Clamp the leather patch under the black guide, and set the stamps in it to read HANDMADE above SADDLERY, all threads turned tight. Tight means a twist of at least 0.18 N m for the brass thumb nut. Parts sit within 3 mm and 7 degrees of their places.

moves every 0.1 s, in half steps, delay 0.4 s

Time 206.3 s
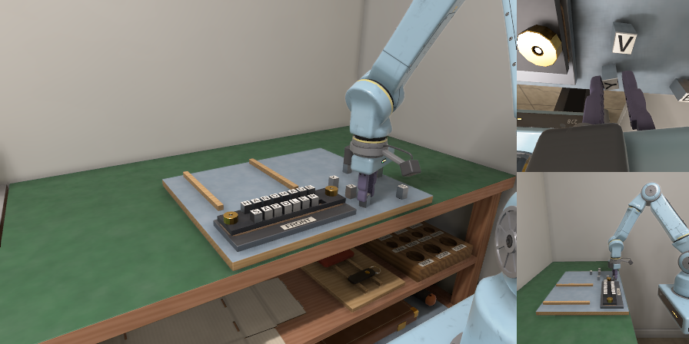C523 R548587413500600500566500575018e577469376

R496474499502510501500
R486466497502534501500
R474464495500558500500
R467466493498578499500
R461470491499592502500e464484475
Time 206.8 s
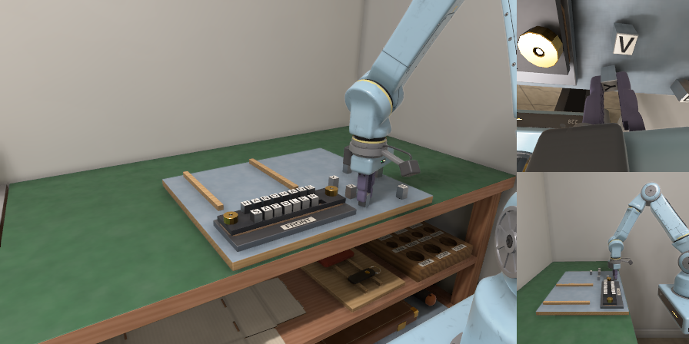C523 R548585413500600500567500574015e577468374

R458478492500598500500e463488479
R458486492500598500500
R456494491500600500500
R456498491500600500500
R460500493499596502500
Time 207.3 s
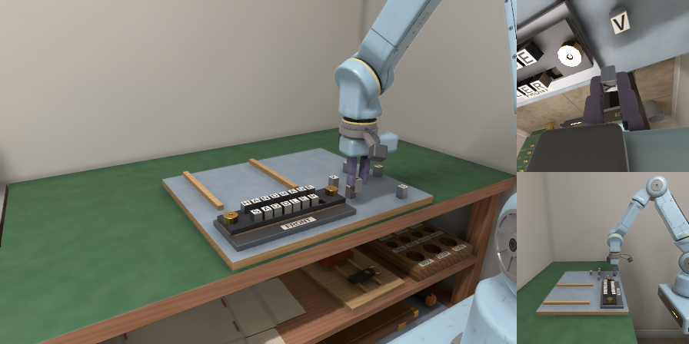C523 R539576411500600500599500516015e567463367

R462500493499590502500
R472502495500566500500
R482504496500542500500
R492502497500522500500
hold
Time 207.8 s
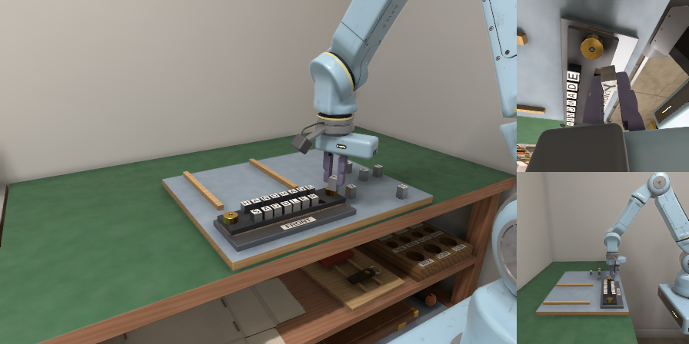C523 R529575409500600500578500437015e557462364

hold
hold
R500510500
R500518500
R500522500
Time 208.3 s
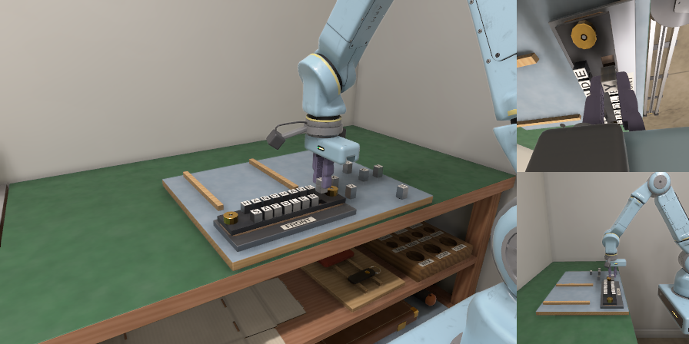C523 R525576408500600500550500414015e552463363

R500522500
R500520500
R500516500
R500512500
R500510500
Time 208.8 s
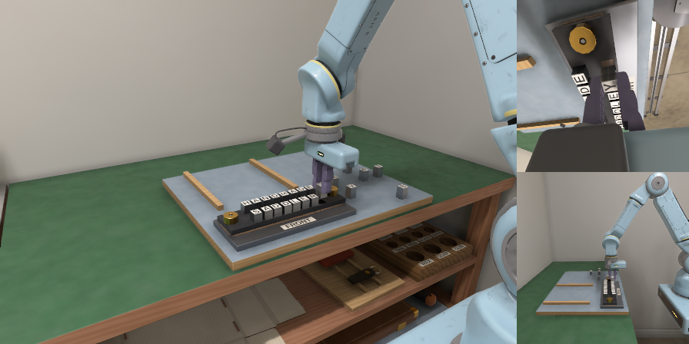C523 R525580408500600500551500414015e550464366

R500506500
hold
hold
R500502500500500500510
R500502500500500500506
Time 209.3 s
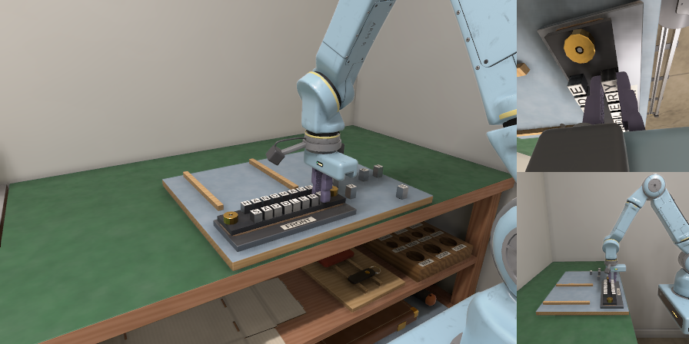C523 R525584408500600500551500414015e549466368

hold
hold
R499496502
R499490502
R499476502
R500456500e519480475
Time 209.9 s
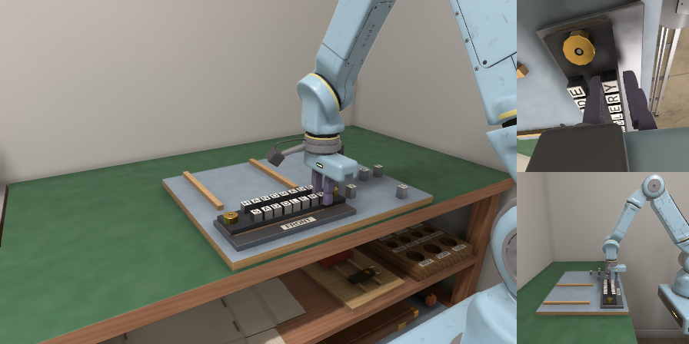C523 R525584408500600500551500414021e549466368

R500440500500500500540e525474464
R501430498500500500540
R501432496500500500540
R501438496500500500539
R501456498
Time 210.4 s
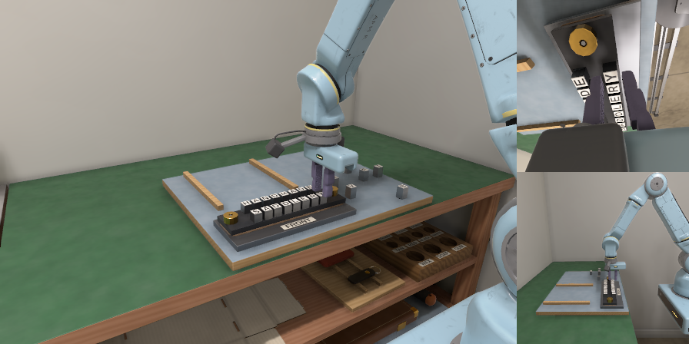C523 R524577408500600500551500414021e553462363

R500480500
hold
hold
hold
hold
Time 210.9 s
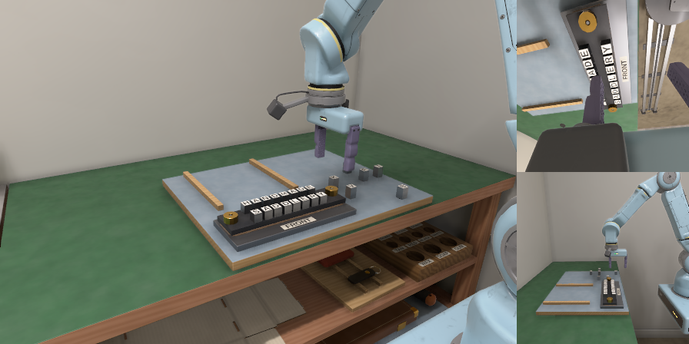C523 R525561407500600500551500414072e556458354

hold
hold
hold
hold
hold
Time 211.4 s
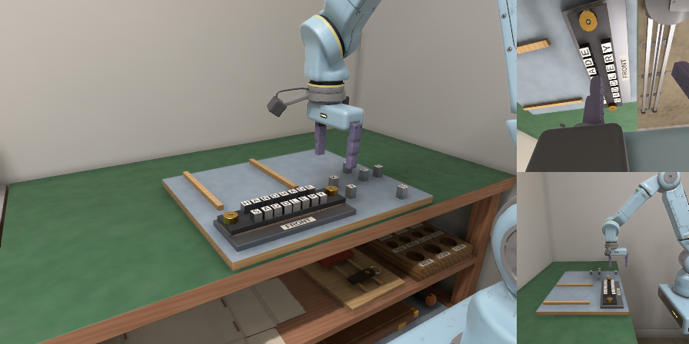C523 R525561407500600500551500414072e556458354

hold
hold
hold
hold
hold
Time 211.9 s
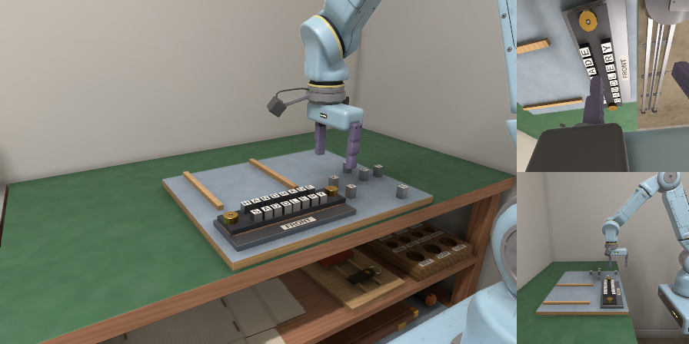C523 R525561407500600500551500414072e556458354

done
